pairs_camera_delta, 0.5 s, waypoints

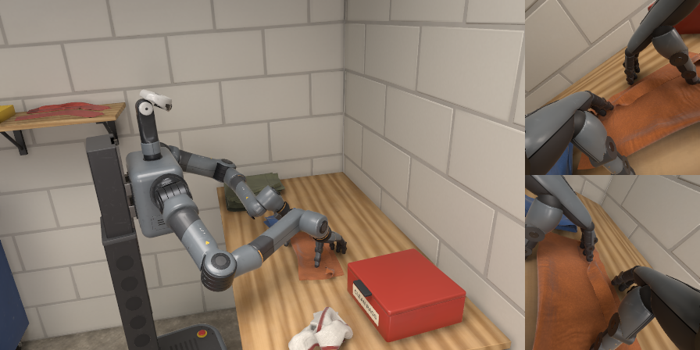R 231 291 1467, 4 90 42, 66 -35 67, 96, tips 17 -13 122, 29 106 123, 6 107 124, -18 107 121. L 149 252 1578, 10 94 32, -97 17 -19, 96, tips 17 13 122, 29 -106 123, 6 -107 124, -18 -107 121. Base. Camera 844, -6 -93 -37

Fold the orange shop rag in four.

R: position x=+6 y=-2 z=+6 rotation rx=+0.0 ry=+0.0 rz=+0.0 thumb thumb_x=+0 thumb_y=+0 thumb_z=+0 index index_x=+0 index_y=+0 index_z=+1 middle middle_x=+0 middle_y=+1 middle_z=+1 ring ring_x=+0 ring_y=+0 ring_z=+0 | L: position x=+7 y=+0 z=+2 rotation rx=-0.1 ry=-0.1 rz=+0.2 thumb thumb_x=+0 thumb_y=+0 thumb_z=+0 index index_x=+0 index_y=+0 index_z=+0 middle middle_x=+0 middle_y=+0 middle_z=+0 ring ring_x=+0 ring_y=+0 ring_z=+0 | base forward=+0 left=+0 turn_left=+0.0
